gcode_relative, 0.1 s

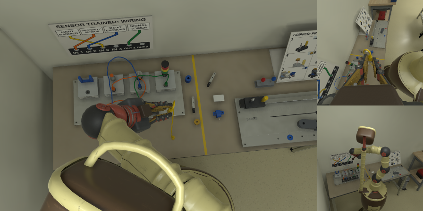R 303 194 576, 44 -48 -76, -80 -60 -9, 13. Camera 77 146 1485, 25 8 -96, 30 -95 0

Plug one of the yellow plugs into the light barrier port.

G91 G1 X-8.0 Y4.9 Z-2.7 A-0.6 B1.0 C-0.2 S0.0
